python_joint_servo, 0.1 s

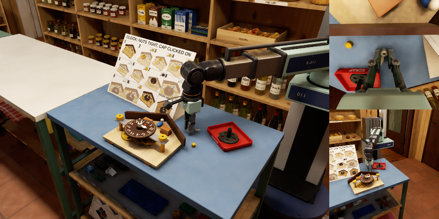R joints 34 90 94 94 0 -90 -4, 590 -360 27, 0 0 -100, -50 -86 0, 15. Torso joints 584. Base. Camera 1303 66 621, -67 -52 -53, -61 79 0
arm.servo_j([0.588, 1.572, 0.094, 0.094, -0.001, -1.572, -0.062])
arm.gripper.move(0.015)
torso.move(0.584)
base.move(0.000, 0.000, 0.000)

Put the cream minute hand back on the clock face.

arm.servo_j([0.586, 1.630, 0.104, 0.104, -0.002, -1.631, -0.208])
arm.gripper.move(0.009)
